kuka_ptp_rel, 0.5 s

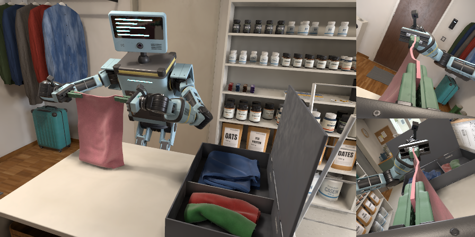R joints 89 43 -53 87 -31 58 -54, 556 -111 1166, -1 100 -1, 97 0 -25, 3. L joints 81 37 -39 89 -45 59 -44, 555 95 1175, 2 -100 2, -96 -1 27, 3. Torso joints 438. Base. Camera 1450 672 1467, -89 -28 -35, -32 95 4

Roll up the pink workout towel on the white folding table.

R: PTP_REL {A1 3.52, A2 -0.30, A3 -3.39, A4 -2.59, A5 3.45, A6 0.19, A7 16.69}
R: GRIP(0.0)
L: PTP_REL {A1 3.42, A2 0.62, A3 -3.38, A4 -2.13, A5 3.31, A6 -1.13, A7 16.85}
L: GRIP(0.6)
